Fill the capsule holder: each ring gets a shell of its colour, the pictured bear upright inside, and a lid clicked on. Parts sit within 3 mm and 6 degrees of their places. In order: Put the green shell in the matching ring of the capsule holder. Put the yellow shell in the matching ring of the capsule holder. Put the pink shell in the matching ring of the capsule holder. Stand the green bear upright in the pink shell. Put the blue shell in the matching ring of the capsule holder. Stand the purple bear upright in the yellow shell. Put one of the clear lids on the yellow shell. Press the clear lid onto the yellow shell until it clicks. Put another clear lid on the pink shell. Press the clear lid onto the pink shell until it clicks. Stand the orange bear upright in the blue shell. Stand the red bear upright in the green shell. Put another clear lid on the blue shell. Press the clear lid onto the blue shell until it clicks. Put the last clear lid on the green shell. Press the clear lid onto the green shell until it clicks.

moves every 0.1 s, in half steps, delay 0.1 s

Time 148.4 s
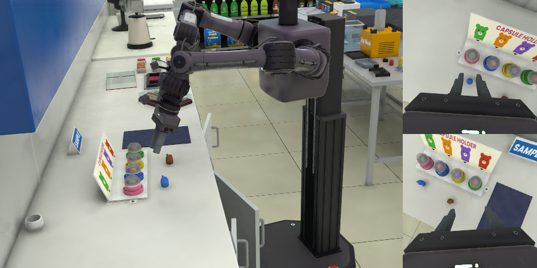C522 R456659690466591477443500582070e484587778 L452666618462591486465500594029e551593613

R515498508
hold
hold
hold
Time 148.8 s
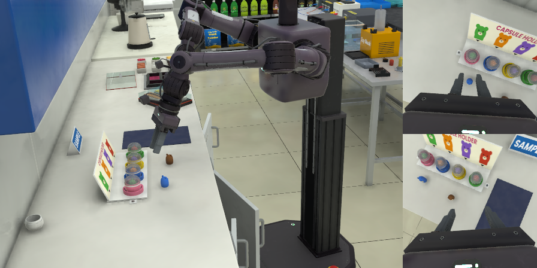C522 R459659691466591477443500582070e485584780 L452666618462591486465500594029e551593613

hold
hold
hold
R503500501
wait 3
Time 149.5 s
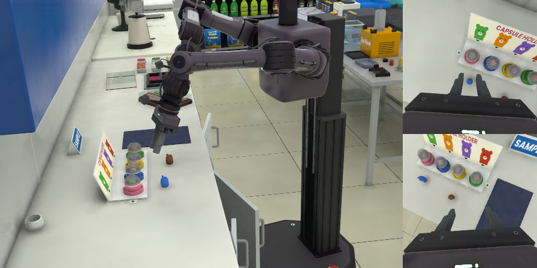C522 R459659691467591477443500582070e485584780 L452666618462591486465500594029e551593613

hold
hold
hold
hold
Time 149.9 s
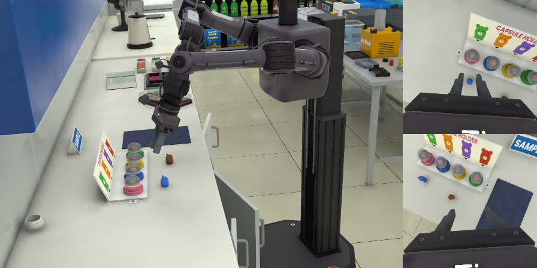C522 R459659691467591477443500582070e485584780 L452666618462591486465500594029e551593613

hold
hold
hold
hold
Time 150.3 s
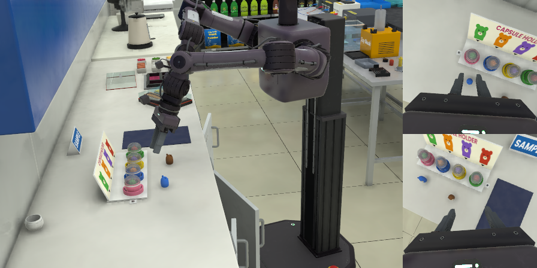C522 R459659691467591477443500582070e485584780 L452666618462591486465500594029e551593613

done
